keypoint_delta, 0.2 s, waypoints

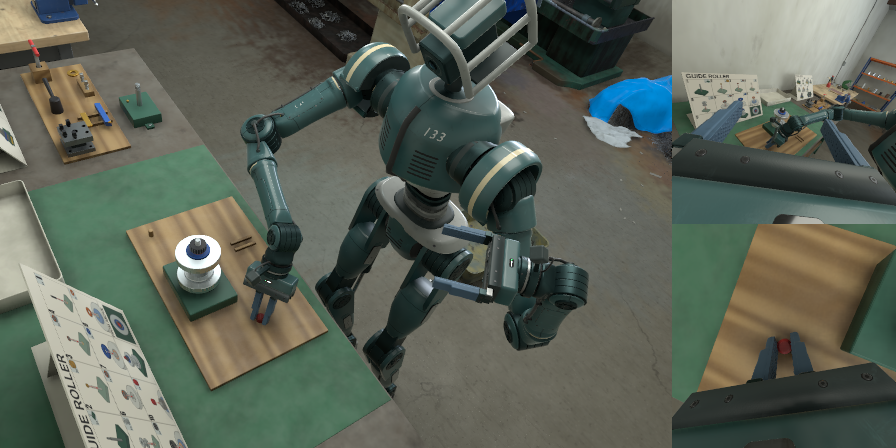R -11 1067 697, -17 90 -40, -93 0 37, 19. L 294 672 593, -96 7 26, 25 -6 97, 110. Base. Camera 1095, 11 72 69, 99 -15 0

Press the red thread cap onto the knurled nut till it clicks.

R480394512486500508520501494 L500501500 B500500500
